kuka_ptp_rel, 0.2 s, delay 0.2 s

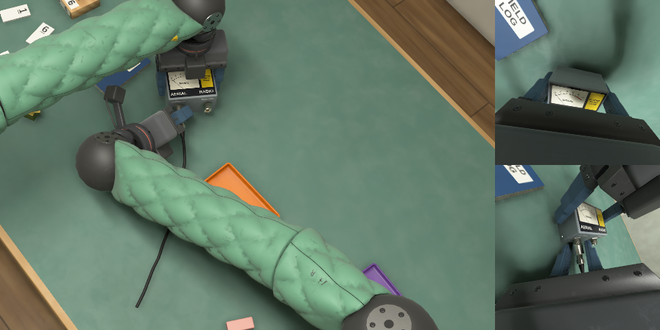R joints 95 36 -114 103 -152 80 -134, 922 -204 28, 78 -36 -52, 23 -60 77, 27. L joints 89 -11 -97 30 -81 87 -117, 990 -206 28, -7 -3 -100, 38 -93 0, 85. Torso joints 553. Camera 286 -304 1184, 45 -3 -89, 21 -97 13

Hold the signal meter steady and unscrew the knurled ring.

R: PTP_REL {A1 -2.02, A2 3.88, A3 5.36, A4 -1.63, A5 13.27, A6 -10.88, A7 -1.39}
R: GRIP(27.9)
L: PTP_REL {A1 -0.01, A2 -0.06, A3 0.01, A4 -0.06, A5 0.00, A6 -0.01, A7 0.01}
L: GRIP(74.9)
